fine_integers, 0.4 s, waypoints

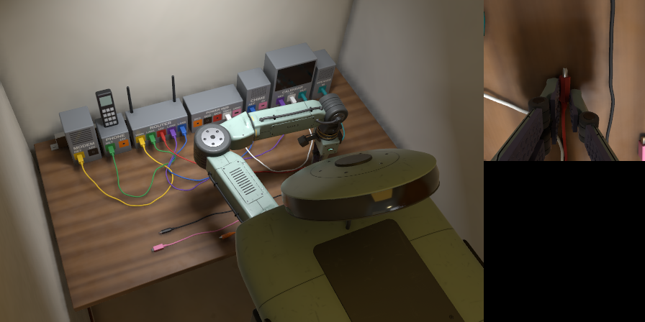R 586 -292 823, -1 -4 -100, -98 17 0, 10. Base. Camera -213 396 2123, 54 -28 -79, -39 -92 6
58571,-29151,82304,20000,-23858,377,1027,0,0,0

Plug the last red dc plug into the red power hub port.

59610,-28012,88230,21005,-22991,437,40,25,2,-1
